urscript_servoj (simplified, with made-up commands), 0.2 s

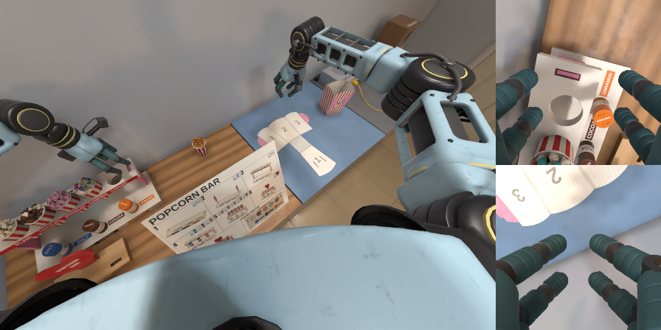R joints 87 39 -92 64 -97 72 122, 648 -289 239, 26 -1 -97, 11 99 2, 17, tips 19 -17 131, 19 17 131, -19 17 131, -19 -17 131. L joints 94 74 -104 102 93 -71 66, 476 348 215, 10 -13 -99, -78 -63 0, 64, tips 18 40 131, 19 -40 131, -19 -40 131, -19 40 131. Torso joints 801. Base. Head -13 62. Camera 118 -14 682, 46 -11 -88, -22 -97 0
right: servoj([1.5216, 0.6843, -1.6047, 1.1091, -1.6989, 1.2583, 2.1328])
right: rq_move(215)
right: set_thumb([0.019, -0.017, 0.131])
right: set_index([0.019, 0.017, 0.131])
right: set_middle([-0.019, 0.017, 0.131])
right: set_ring([-0.019, -0.017, 0.131])
left: servoj([1.6448, 1.2856, -1.8221, 1.7782, 1.6208, -1.2399, 1.1584])
left: rq_move(110)
left: set_thumb([0.018, 0.040, 0.131])
left: set_index([0.019, -0.040, 0.131])
left: set_middle([-0.019, -0.040, 0.131])
left: set_ring([-0.019, 0.040, 0.131])
set_torso([0.801])
set_base([0.000, 0.000, 0.0000])
set_head([-0.2242, 1.0748])

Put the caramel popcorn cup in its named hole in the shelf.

right: servoj([1.5231, 0.6853, -1.6051, 1.1101, -1.6970, 1.2594, 2.1322])
right: rq_move(214)
right: set_thumb([0.019, -0.017, 0.132])
left: servoj([1.6304, 1.0462, -1.8336, 1.7080, 1.6138, -1.1912, 1.3288])
left: rq_move(108)
left: set_index([0.019, -0.041, 0.131])
left: set_middle([-0.019, -0.041, 0.131])
left: set_ring([-0.019, 0.041, 0.131])
set_base([0.000, 0.000, -0.0003])
